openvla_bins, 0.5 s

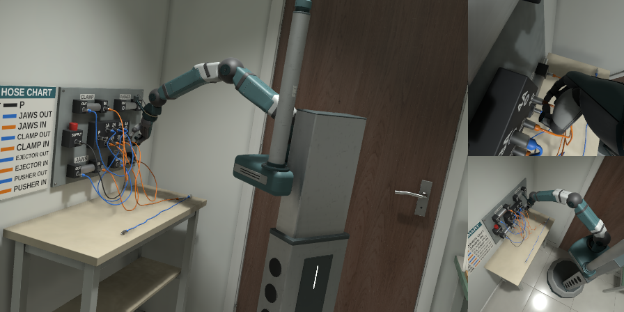R -446 -53 1994, -72 66 -22, 23 53 82, 0, tips 14 37 105, 19 57 107, 7 45 63. Base. Camera 602, 15 -97 -18

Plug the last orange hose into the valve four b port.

138 131 126 128 128 128 1 127 125 130 128 130 130 128 128 128 128 128 128
